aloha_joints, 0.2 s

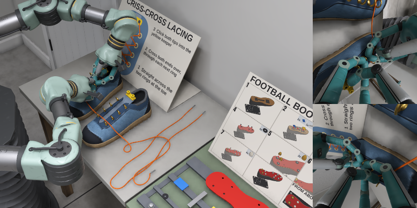R joints 91 26 -93 122 -154 61 78, 502 87 102, 50 65 -57, -71 -7 -70, 8, tips 0 24 113, 5 2 144, -6 3 144. L joints 104 13 -112 51 -91 133 -145, 519 102 108, -53 -16 -83, -54 -69 47, 11, tips 0 -28 102, 5 -4 145, -5 -4 145. Torso joints 202. Base. Camera 461 -954 1000, 18 69 -70, 97 -26 0
[1.814, 0.228, -1.957, 0.894, -1.580, 2.326, -2.537, 0.08, 0.000, -0.028, 0.102, 0.005, -0.004, 0.145, -0.005, -0.004, 0.145, 1.591, 0.445, -1.628, 2.136, -2.691, 1.058, 1.356, 0.06, 0.000, 0.024, 0.113, 0.005, 0.002, 0.144, -0.006, 0.003, 0.144, 0.202, 0.000, 0.000, 0.000]

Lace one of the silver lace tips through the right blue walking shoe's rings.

[1.813, 0.229, -1.955, 0.897, -1.579, 2.321, -2.532, 0.16, 0.000, -0.028, 0.101, -0.015, -0.003, 0.132, 0.015, -0.002, 0.133, 1.591, 0.446, -1.628, 2.137, -2.691, 1.059, 1.356, 0.14, 0.000, 0.024, 0.112, 0.013, 0.007, 0.144, -0.014, 0.007, 0.143, 0.202, 0.000, 0.000, 0.000]
